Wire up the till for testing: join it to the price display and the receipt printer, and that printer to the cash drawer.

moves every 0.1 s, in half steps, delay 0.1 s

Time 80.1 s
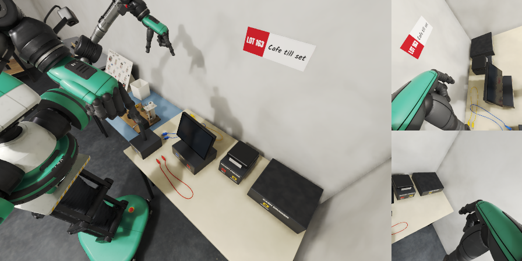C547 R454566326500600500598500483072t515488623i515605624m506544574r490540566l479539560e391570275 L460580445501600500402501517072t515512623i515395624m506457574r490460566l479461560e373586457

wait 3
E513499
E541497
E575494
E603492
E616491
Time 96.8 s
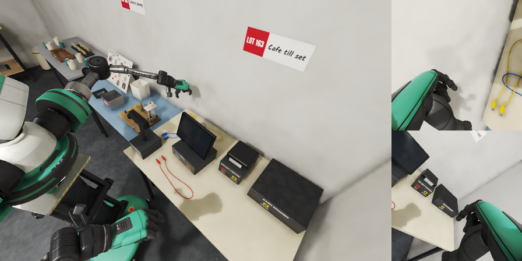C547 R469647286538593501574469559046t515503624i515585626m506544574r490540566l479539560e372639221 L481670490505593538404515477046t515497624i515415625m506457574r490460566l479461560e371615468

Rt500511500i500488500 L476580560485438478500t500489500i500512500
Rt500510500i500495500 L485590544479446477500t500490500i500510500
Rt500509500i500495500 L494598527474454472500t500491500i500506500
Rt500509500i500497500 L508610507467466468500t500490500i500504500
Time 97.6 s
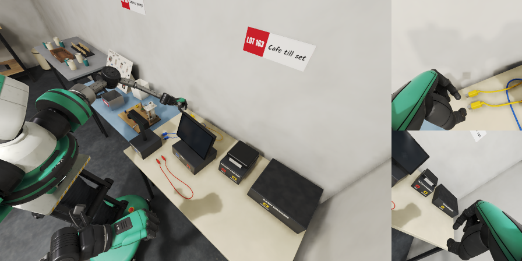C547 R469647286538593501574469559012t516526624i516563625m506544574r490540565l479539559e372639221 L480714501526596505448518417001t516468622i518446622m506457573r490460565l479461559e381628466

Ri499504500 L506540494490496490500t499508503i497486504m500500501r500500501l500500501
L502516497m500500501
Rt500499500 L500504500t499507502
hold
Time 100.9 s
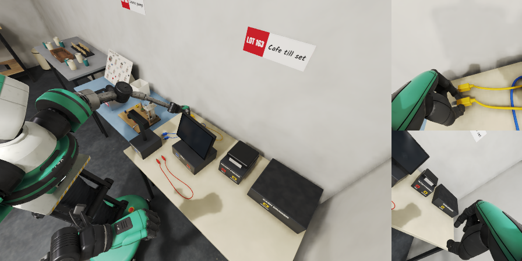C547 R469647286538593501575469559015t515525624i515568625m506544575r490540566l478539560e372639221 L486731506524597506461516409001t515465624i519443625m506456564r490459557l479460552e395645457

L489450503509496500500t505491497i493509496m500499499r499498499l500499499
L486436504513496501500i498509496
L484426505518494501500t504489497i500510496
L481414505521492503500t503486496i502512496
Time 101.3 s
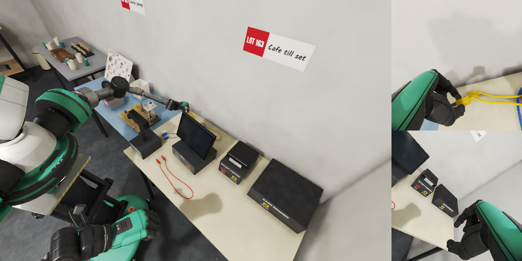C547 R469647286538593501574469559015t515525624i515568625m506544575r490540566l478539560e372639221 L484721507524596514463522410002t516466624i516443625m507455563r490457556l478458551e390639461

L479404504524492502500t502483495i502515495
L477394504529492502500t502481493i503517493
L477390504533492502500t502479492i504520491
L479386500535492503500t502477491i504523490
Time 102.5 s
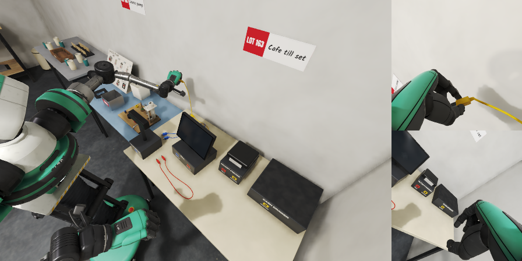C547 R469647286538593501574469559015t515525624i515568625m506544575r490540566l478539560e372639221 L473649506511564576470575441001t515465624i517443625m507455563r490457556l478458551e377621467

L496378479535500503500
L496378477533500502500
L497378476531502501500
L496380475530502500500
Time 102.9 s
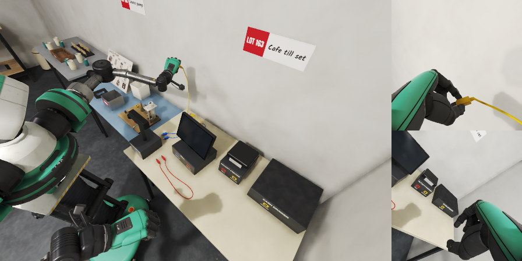C547 R469647286538593501574469559015t515525624i515568625m506544575r490540566l478539560e372639221 L472622502509543590468587462001t516465624i518443625m507455563r490457556l478458551e376619467

L495380477528502499500t506477490
L496380475526504498500
L495378472527506497500
L495378472525506496500
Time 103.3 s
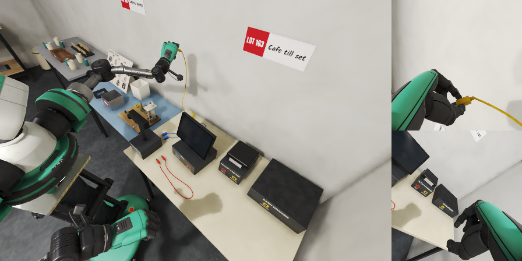C547 R469647286538593501574469559015t515525624i515568625m506544575r490540566l478539560e372639221 L471595497511524596467592480001t517465624i518443625m507455563r490457556l478458551e376618467

L494380474524506495500
L496388475523506496500
L495396477521504496500
L496410479518504496500
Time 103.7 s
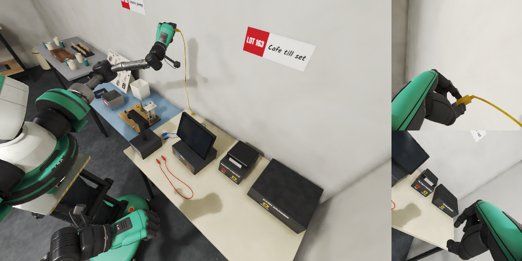C547 R469647286538593501574469559015t515525624i515568625m506544575r490540566l478539560e372639221 L470569491515507599469595498001t518465624i518443625m507455563r490457556l478458551e378619467

L498424483515504497500
L499438486514504496500
L498450487511504497500e514500496
L498462492508504498500e505496498
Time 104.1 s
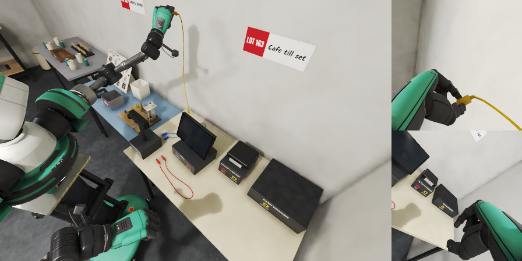C547 R469647286538593501575469559015t515525624i515568625m506544575r490540566l478539560e372639221 L469552487517496598471595509001t518465624i518443625m507455563r490457556l478458551e385622465

L498474495505502498500e505498498
L499488497e504502500
hold
hold
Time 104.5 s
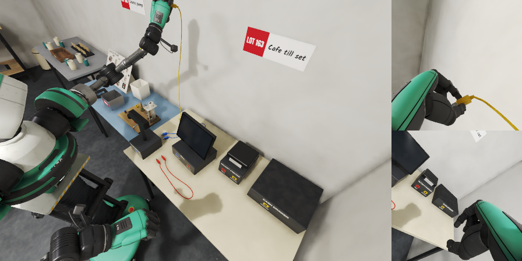C547 R469647286538593501574469559015t515525624i515568625m506544575r490540566l478539560e372639221 L469546486518492598472595513001t518465624i518443625m507455563r490457556l478458551e387622464

Lt503485494i501516493
Lt502491497i500509496
hold
Li501508497
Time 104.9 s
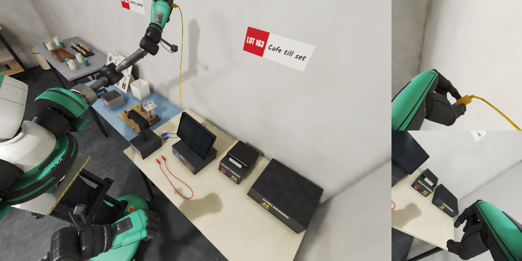C547 R469647286538593501575469559015t515525624i515568625m506544575r490540566l478539560e372639221 L469546486518492598472595513002t518466624i516443625m507455563r490457556l478458551e386622464

Li501509497
hold
hold
hold
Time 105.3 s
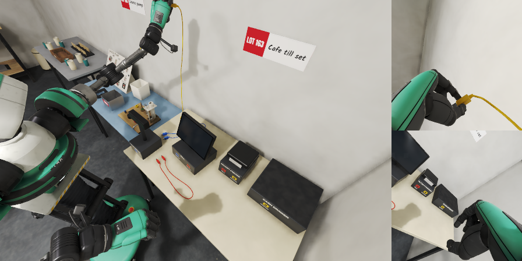C547 R469647286538593501574469559015t515525624i515568625m506544575r490540566l478539560e372639221 L469546486518492598472595513002t518466624i516442625m507455563r490457556l478458551e386622464

Lt500491498
hold
hold
hold
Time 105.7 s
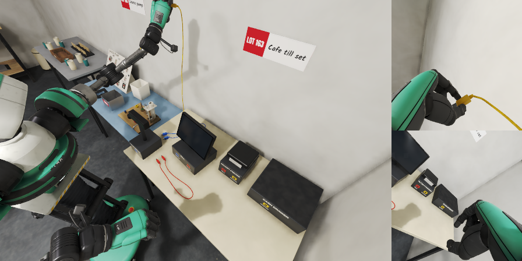C547 R469647286538593501574469559015t515525624i515568625m506544575r490540566l478539560e372639221 L469546486518492598472595513002t518466624i516443625m507455563r490457556l478458551e386622464

hold
hold
hold
hold
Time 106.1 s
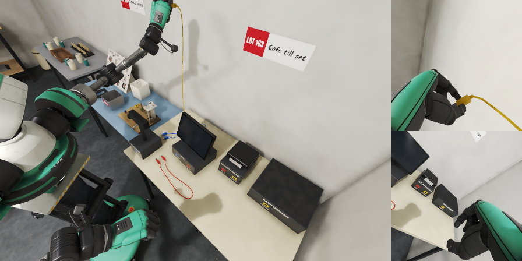C547 R469647286538593501574469559015t515525624i515568625m506544575r490540566l478539560e372639221 L469546486518492598472595513002t517466624i516443625m507455563r490457556l478458551e386622464

hold
hold
Lt500490497
hold
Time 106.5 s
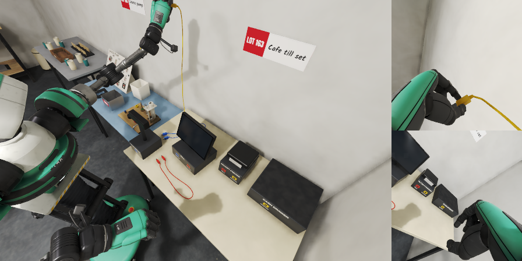C547 R469647286538593501574469559015t515525624i515568625m506544575r490540566l478539560e372639221 L469546486518492598472595513002t517466624i516443625m507455563r490457556l478458551e386622464

hold
hold
hold
hold
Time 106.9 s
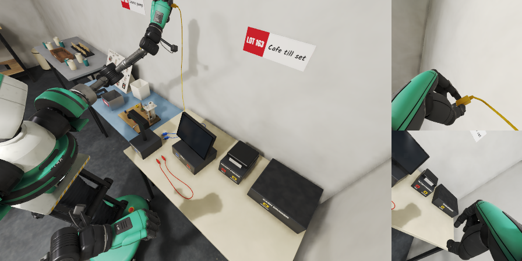C547 R469647286538593501574469559015t515525624i515568625m506544575r490540566l478539560e372639221 L469546486518492598472595513002t516466624i516443625m507455563r490457556l478458551e386622464

hold
hold
hold
hold
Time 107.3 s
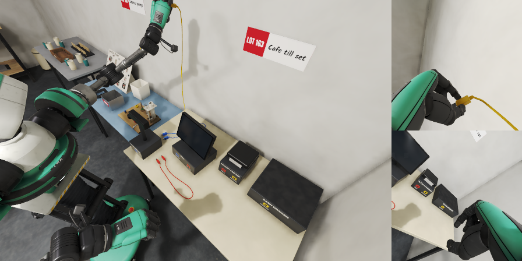C547 R469647286538593501574469559015t515525624i515568625m506544575r490540566l478539560e372639221 L469546486518492598472595513002t516466624i516443625m507455563r490457556l478458551e386622464

hold
hold
hold
hold
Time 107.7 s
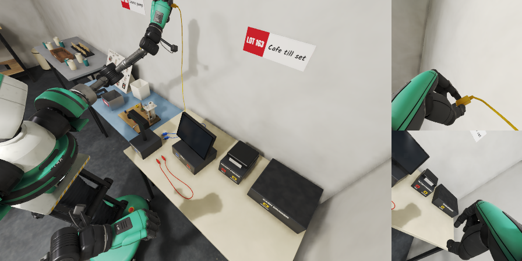C547 R469647286538593501574469559015t515525624i515568625m506544575r490540566l478539560e372639221 L469546486518492598472595513002t516466624i516443625m507455563r490457556l478458551e386622464

hold
hold
hold
hold
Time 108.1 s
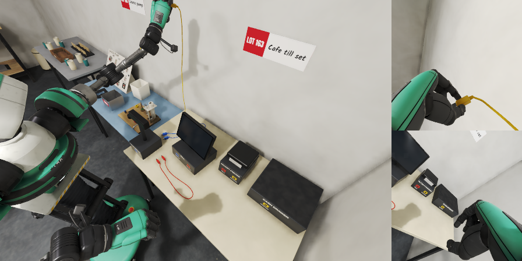C547 R469647286538593501574469559015t515525624i515568625m506544575r490540566l478539560e372639221 L469546486518492598472595513002t516466624i516443625m507455563r490457556l478458551e386622464

hold
hold
hold
hold
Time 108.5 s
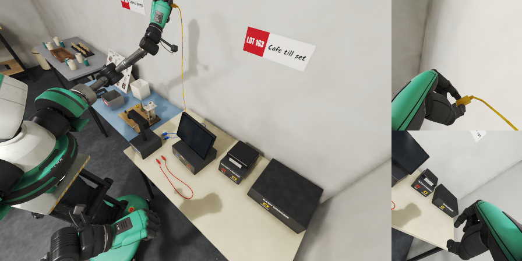C547 R469647286538593501574469559015t515525624i515568625m506544575r490540566l478539560e372639221 L469546486518492598472595513002t516466624i516443625m507455563r490457556l478458551e386622464

hold
hold
hold
hold
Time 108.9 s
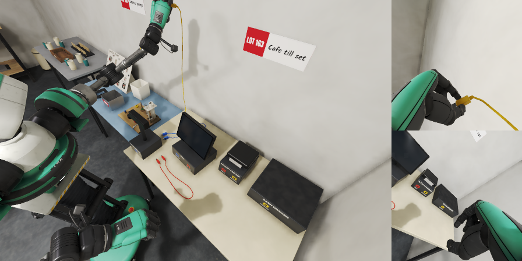C547 R469647286538593501574469559015t515525624i515568625m506544575r490540566l478539560e372639221 L469546486518492598472595513002t516466624i516443625m507455563r490457556l478458551e386622464

hold
hold
hold
hold
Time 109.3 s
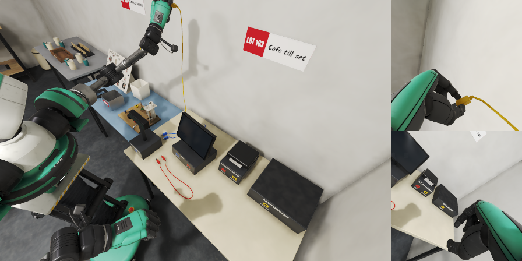C547 R469647286538593501574469559015t515525624i515568625m506544575r490540566l478539560e372639221 L469546486518492598472595513002t516466624i516443625m507455563r490457556l478458551e386622464

hold
hold
hold
hold
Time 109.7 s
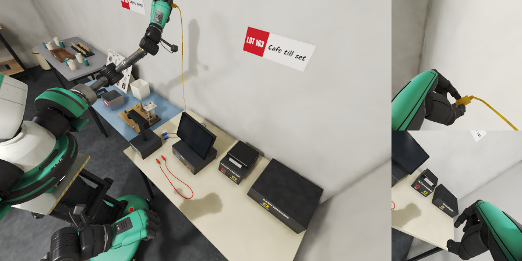C547 R469647286538593501574469559015t515525624i515568625m506544575r490540566l478539560e372639221 L469546486518492598472595513002t516466624i516443625m507455563r490457556l478458551e386622464

hold
Lt500490497
hold
R505494503497496501500 L496498495
R514484508494492503500 L492496489501500498500
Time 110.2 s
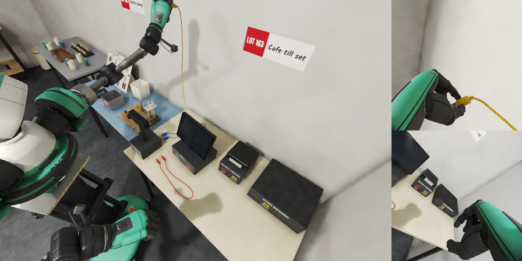C547 R469647286538593501574469559015t515525624i515568625m506544575r490540566l478539560e372639221 L469546486518492598472595513002t516466624i516443625m507455563r490457556l478458551e386622464

R529472514487482507500 L487494479500498496500
R541460521482472508500 L482492470500496496500
R553460527477464512500 L479490459499496493500
R559470533473458515500 L474488449500496491500
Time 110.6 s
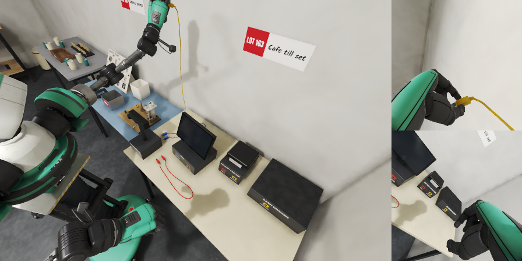C547 R475642289534594497567478571015t515525624i515568625m506544575r490540566l479539560e382636226 L466545481517491598474596513002t515466624i516443625m507455563r490457556l478458551e387622464

R559498535471454516500 L466484438500496488500
R553528532469452515500 L456480430500494488500i502510497
R549560527470452513500 L451478420499492486500t502487496i502513496
R545580525470454513500 L447476409500492484500t502484494i502515494
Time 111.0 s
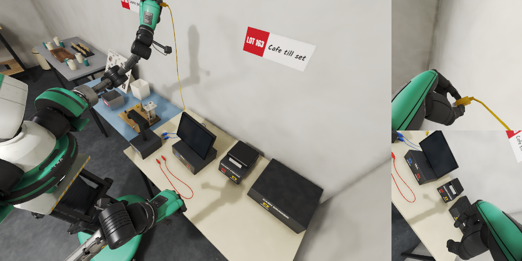C547 R486641296525596487540502592015t515525624i515568625m506544575r490540566l478539560e401629242 L459542469513490599481597512002t515466624i516442625m507455563r490457556l478458551e394624462

R540586522472458514500 L450478404500492484500t503482493i503518492e563500461
R535576519475462511500 L455480404502490485500t504479492i504520491e564496455
R526558515482470508500 L459482404504490484500t504477491i504522490e566496447
R516538509486480504500 L467484402506490485500e563494444
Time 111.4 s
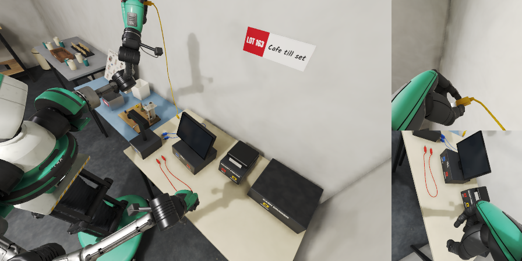C547 R495657301521595475508523597015t515525624i515568625m506544575r490540566l478539560e411627260 L448537449506489599492599511001t515465624i516443625m507455563r490457556l478458551e407625453

R508520502493490501500 L474488399506490485500t504476490e557488442
R503506499 L480490395509490484500
R499500497500500500500 L486496394512490486500
R498500499 L491500392513490489500
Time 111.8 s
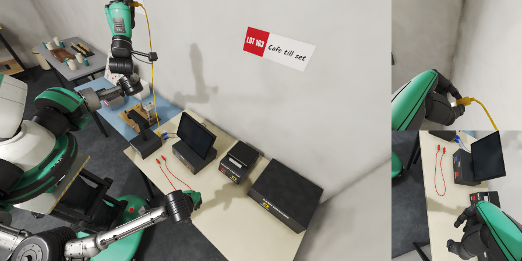C547 R497662302522593472498529596015t515525624i515568625m506544575r490540566l478539560e413626267 L442535428498485599502599515001t515465624i518443625m507455563r490457556l478458551e419623441

L493504393514492492500
L493508393514494492500e531488444
L490510394514494492500e526488448
L487510395515494494500e524488445
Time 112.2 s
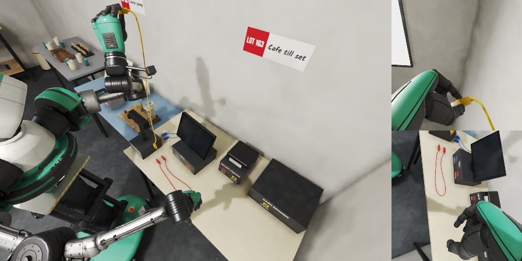C547 R497663302521593472498529596015t515525624i515568625m506544575r490540566l478539560e413626267 L440535404491476597508597525001t515465624i518443625m507455563r490457556l478458551e428621428

L485510400513496498500e521490441
L481510407510498499500e519494442
L481512419508500498500t505478491i503521490e515496449
L484510429508500498500t505480493i502519492e511496456
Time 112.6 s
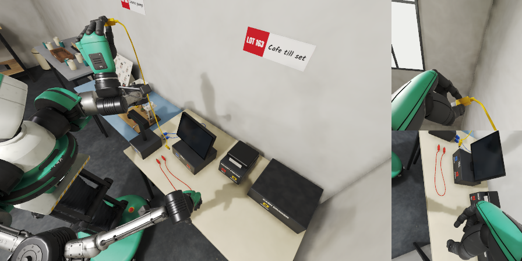C547 R497662302522593472498529596015t515525624i515568625m506544575r490540566l478539560e413626267 L437537382488468594510594533001t515465624i518443625m507455563r490457556l478458551e432619416

L486506442507500499500t504488496i501511496e507494467
L489506453t503491497i501508497
L491504467503500499500
L492502477503500499500t501490497
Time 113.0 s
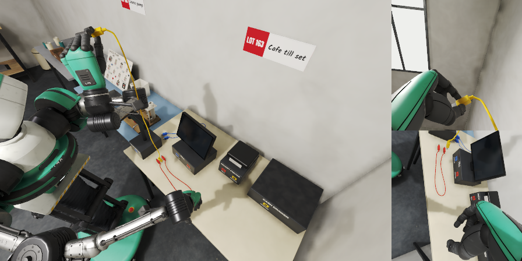C547 R497662302521593472498529596015t515525624i515568625m506544575r490540566l478539560e413626267 L434539369487464592511592538002t517466624i516443625m507455563r490457556l478458551e434618407

L495500488503500499500
hold
L500500500
hold
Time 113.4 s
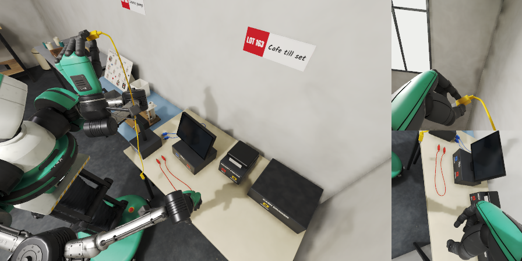C547 R497663302521593472498529596015t515525624i515568625m506544575r490540566l478539560e413626267 L433540366487462592511591539002t517466624i516443625m507455563r490457556l478458551e434618405

hold
hold
hold
hold
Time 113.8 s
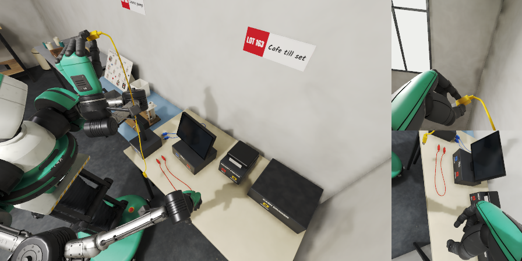C547 R497663302521593472498529596015t515525624i515568625m506544575r490540566l478539560e413626267 L433540366487462592511591539002t517466624i516443625m507455563r490457556l478458551e434618405

hold
hold
B502499501
B505497504
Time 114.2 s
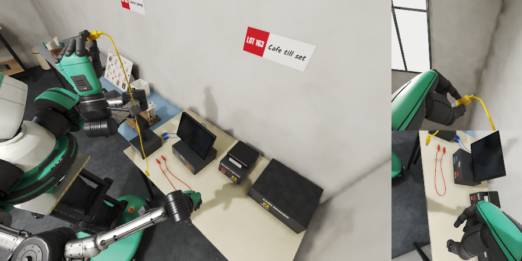C547 R497663302521593472498529596015t515525624i515568625m506544575r490540566l478539560e413626267 L433540366487462592511591539002t517466624i516443625m507455563r490457556l478458551e434618405

B509494506
R504502497 B513492508
B517491511
B520489513
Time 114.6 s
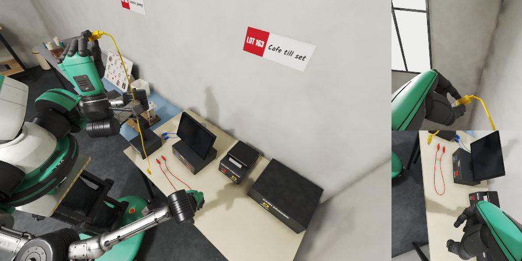C547 R500662302522593472497530595015t515525624i515568625m506544575r490540566l478539560e418626266 L435540365486462592511591539002t517466624i516443625m507455563r490457556l478458551e437618404

B522487515
B525485517
B528484520
Lt500490497i501510497 B531483521
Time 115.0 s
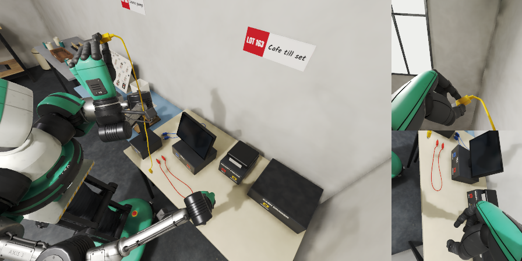C547 R511662302523593473492529595015t515525624i515568625m506544575r490540566l478539560e429626262 L443540362482462591509591540002t517466624i516443625m507455563r490457556l478458551e442618401

B533481522
B535480523
B537479525
B539479526
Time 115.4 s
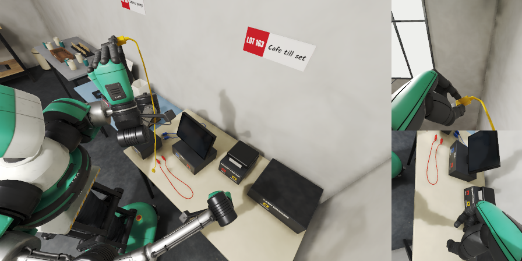C547 R524662302525593474487529595015t515525624i515568625m506544575r490540566l478539560e447626257 L453540358477462590507591540002t516466624i516443625m507455563r490457556l478458551e451618396

B540478527
B540477527
B541477528
B541477528
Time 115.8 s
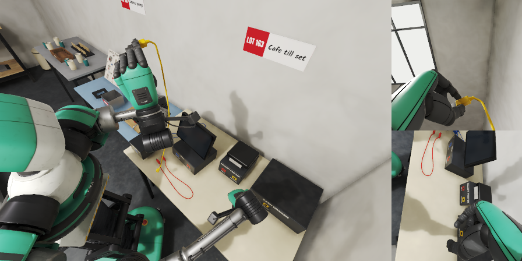C547 R544663304527593477479529593015t515525624i515568625m506544575r490540566l478539560e469626254 L468540354469462587503591541002t515466624i516443625m507455563r490457556l478458551e461618392

B541477527
B540477527
B540478527
B538479526
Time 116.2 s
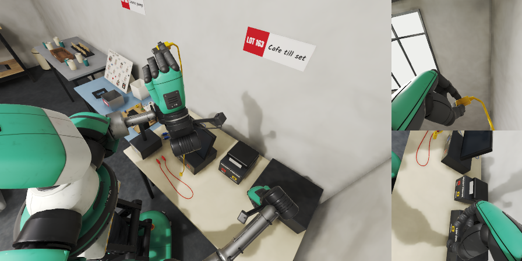C547 R562663308529593479471529591015t515525624i515568625m506544575r490540566l478539560e491626251 L482540351462462584500591541002t515466624i516443625m507455563r490457556l478458551e472618389

B537479524
B535480523
B533481522
B531483521
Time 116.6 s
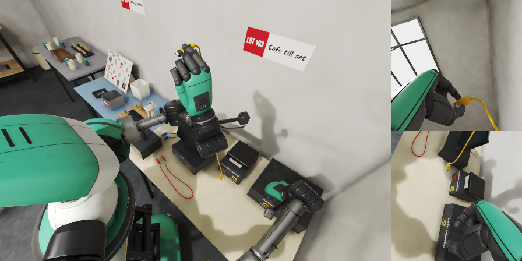C547 R576663312530593481465529589015t515525624i515568625m506544575r490540566l478539560e512626251 L494540350456462582497591541002t515466624i516443625m507455563r490457556l478458551e483618387

B528484519
B525486517
B522487515
B519489513
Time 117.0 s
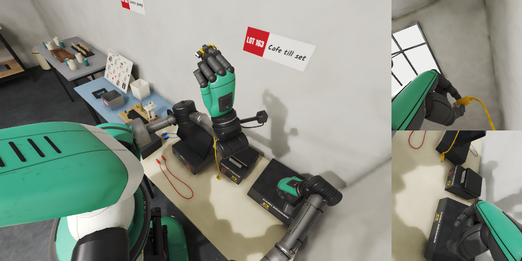C547 R591663317531594483459529586015t515525624i515568625m506544575r490540566l478539560e528626252 L506540349451462578494591540002t515466624i516443625m507455563r490457556l478458551e491618386

B516491511
B513493509
B509495506
B505497503
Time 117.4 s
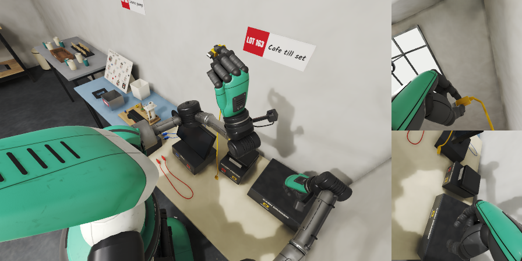C547 R598663320532594484456529585015t515525624i515568625m506544575r490540566l478539560e537626253 L512540349448462577493591540002t515466624i516443625m507455563r490457556l478458551e496618385

hold
hold
hold
hold
